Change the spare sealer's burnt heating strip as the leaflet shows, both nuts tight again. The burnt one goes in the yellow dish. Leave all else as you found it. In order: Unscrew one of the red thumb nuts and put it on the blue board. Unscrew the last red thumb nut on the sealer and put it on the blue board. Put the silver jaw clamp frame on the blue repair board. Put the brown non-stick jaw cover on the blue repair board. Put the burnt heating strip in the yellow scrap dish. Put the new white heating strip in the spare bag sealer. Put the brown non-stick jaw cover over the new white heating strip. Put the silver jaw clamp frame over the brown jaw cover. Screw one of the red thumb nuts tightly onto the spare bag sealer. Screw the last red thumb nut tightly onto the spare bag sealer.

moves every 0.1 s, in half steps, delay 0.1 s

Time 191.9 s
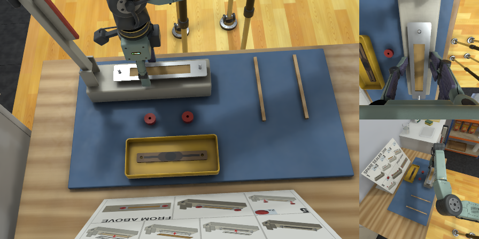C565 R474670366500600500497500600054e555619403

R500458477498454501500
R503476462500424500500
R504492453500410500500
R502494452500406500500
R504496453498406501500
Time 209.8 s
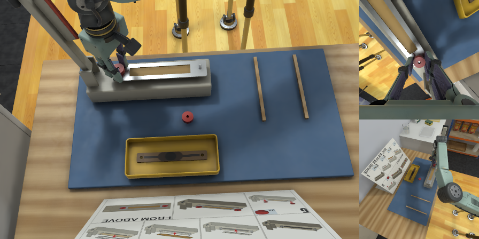C565 R458667366500600500438500422026e540618400

R500498500500608500500
R500498500500610500500
R500498500500610500500
R500498500500608500500
R500498500500606500500
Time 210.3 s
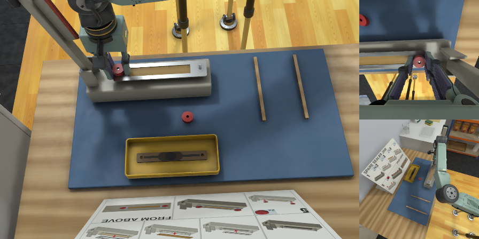C565 R458667366500600500401500511026e540623399

R500498500500600500500
R500498500500564500500
hold
hold
hold
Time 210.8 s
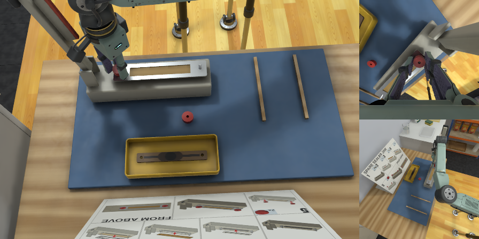C565 R458667366500600500430500571026e540626398

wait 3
R500496500
hold
hold
R500496500500500500514
R500496500500500500508
hold
hold
R501502502500478497500
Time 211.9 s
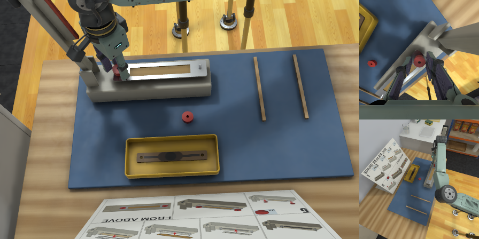C565 R458666366499600500429500571034e540626398

R501502502500434500500e500498500
R500500500500404500500
R500500500500392500500
R498500501500394500500
R500500500500390500500
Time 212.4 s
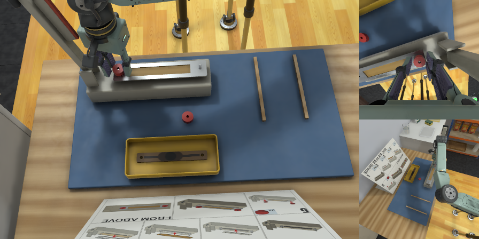C565 R458667366500600500402500518034e540624398

R502500499500392500500
R500500500498394501500
R500500500500392500500
R500498500500392500500
R500500500500392500500
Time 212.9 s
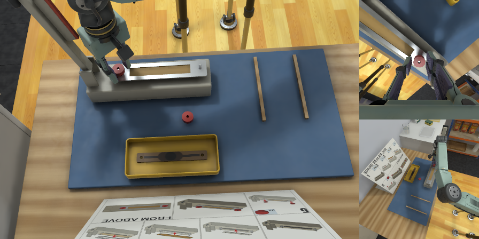C565 R458667366500600500432500427034e540618400

R500500500498392501500e499484506
R500500500500416500500
R500500500500458500500
hold
hold
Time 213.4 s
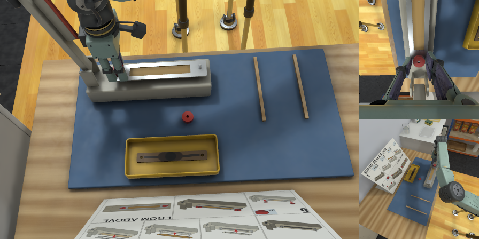C565 R458667366501600500503500400034e540614402

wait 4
R500502500
hold
hold
hold
R500500500500500500488
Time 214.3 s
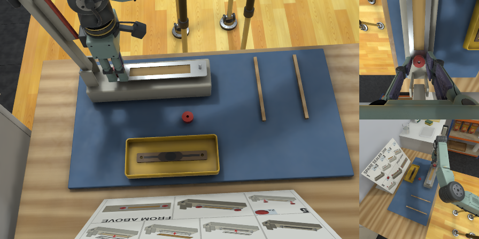C565 R458667366500600500503500400034e540615402

hold
hold
hold
hold
hold
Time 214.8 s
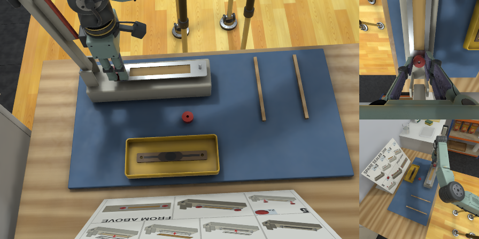C565 R458667366500600500503500400026e540615402

R500500500500524500495
R500500500500566500500
R500500500500598500500
R500500500500606500500
R500500500500606500500
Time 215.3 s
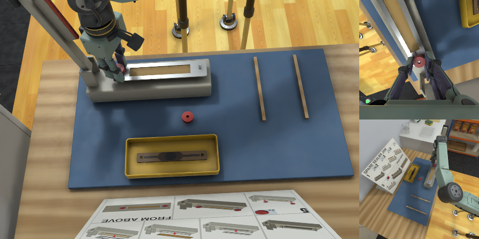C565 R458667366500600500453500412026e540617401

R500500500500608500500
R500500500502610499500
R500500500502608499500
R500500500502610499500
R500500500500610500500
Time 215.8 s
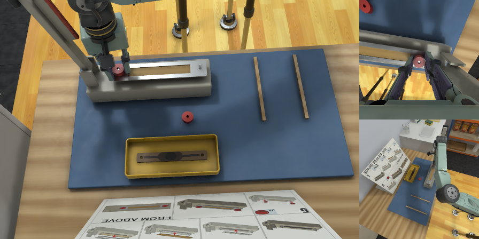C565 R458667366500600500400500492026e541622399

R500500500500608500500e497522493
R500500500499608498500
R500500500500584500500
R500500500500542500500
hold
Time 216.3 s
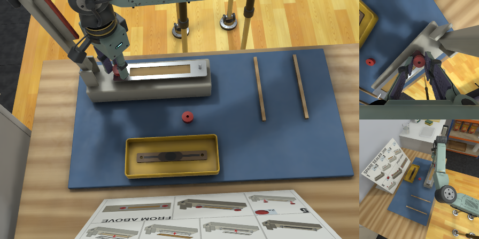C565 R458667366499600500429500571026e540627398

hold
R500500500499500498514
R500500500499500498508
hold
hold
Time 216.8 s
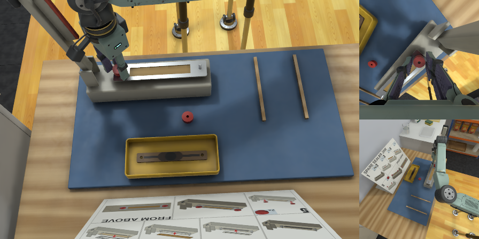C565 R458667366500600499430501572034e540627398

R500500500500492500500
R500500500501456502500
R500500500501416502500
R500500500500394500500
R500500500500394500500
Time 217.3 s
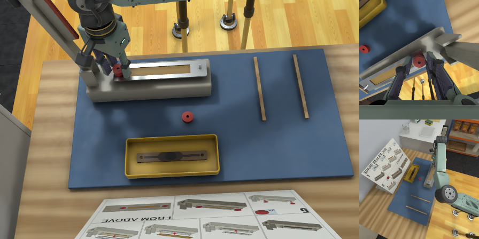C565 R458667366500600500407500537034e540625398

R500498500500394500500
R501500502500390500500e501488504
R500498500500392500500
R500500500500394500500
R500500500500392500500
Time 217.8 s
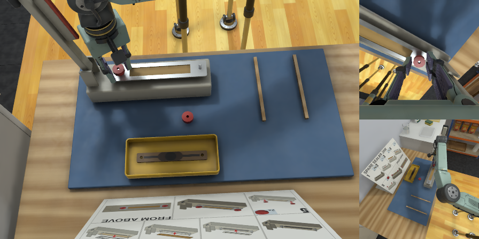C565 R458667366500600500419500442034e540621399

R500500500498394501500
R500500500500392500500
R500500500500398500500
R500500500500436500500
hold
